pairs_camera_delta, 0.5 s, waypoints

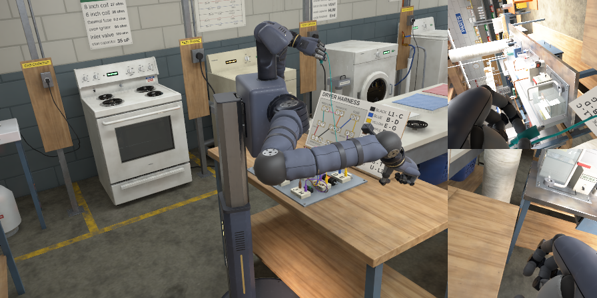R 517 104 1191, -3 75 66, 94 -20 27, 13, tips 17 27 107, 17 67 108, 7 43 74, -10 40 66, -21 40 59. L 444 -398 1713, 85 32 42, -32 -34 89, 1, tips 19 -35 106, 20 -56 108, 6 -45 62, -10 -43 55, -22 -42 51. Base. Camera 865, -8 -92 -38

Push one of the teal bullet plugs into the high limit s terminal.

R: position x=+0 y=+0 z=+0 rotation rx=+0.0 ry=+0.0 rz=-0.1 grip=+1 thumb thumb_x=+0 thumb_y=+0 thumb_z=-1 index index_x=+0 index_y=+0 index_z=+0 middle middle_x=+0 middle_y=+1 middle_z=+0 ring ring_x=+0 ring_y=+0 ring_z=+0 little little_x=+0 little_y=+0 little_z=+0 | L: position x=+0 y=+0 z=+0 grip=-1 thumb thumb_x=+1 thumb_y=-9 thumb_z=-5 index index_x=+1 index_y=+9 index_z=-5 middle middle_x=+0 middle_y=-1 middle_z=+0 ring ring_x=+0 ring_y=-1 ring_z=-1 little little_x=+0 little_y=+0 little_z=+0 | base forward=+0 left=+0 turn_left=+14.5
